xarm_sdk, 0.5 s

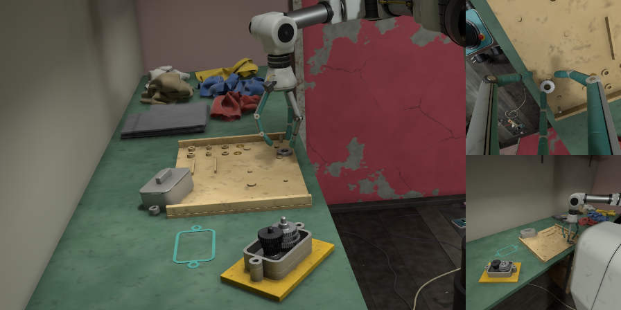R 449 -345 64, 0 0 -100, 62 -78 0, 54, tips 0 -33 199, 29 17 199, -29 17 199. Base. Camera 443 1108 608, 9 -93 -37, -99 -7 -8
arm.set_servo_cartesian([449.2, -344.6, 64.1, -179.9, 0.0, 38.7])
arm.set_gripper_position(261)
arm.move_thumb(0.0, -33.1, 199.4)
arm.move_index(28.8, 17.0, 199.3)
arm.move_middle(-28.6, 16.6, 199.3)
base.move(0.0, 0.0, 0.0)

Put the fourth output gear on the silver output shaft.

arm.set_servo_cartesian([446.6, -384.2, 37.0, -180.0, -0.2, 34.9])
arm.move_thumb(0.0, -32.8, 199.3)
arm.move_index(29.0, 17.0, 199.2)
arm.move_middle(-29.0, 16.6, 199.3)
base.move(0.1, -0.1, 0.0)
